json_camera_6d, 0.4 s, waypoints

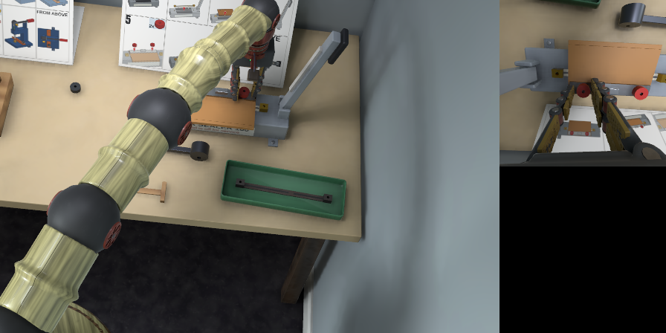R -11 -185 1921, -12 49 86, -99 -3 -12, 33. Camera 1665, 11 -49 -86
{"arm": {"position": [-0.011, -0.185, 1.921], "rotation": [0.034, 0.871, -0.490, -0.993, -0.028, -0.118], "gripper": 0.033}}

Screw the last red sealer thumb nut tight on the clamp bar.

{"arm": {"position": [-0.012, -0.186, 1.921], "rotation": [0.787, 0.576, -0.220, -0.606, 0.653, -0.454], "gripper": 0.033}}
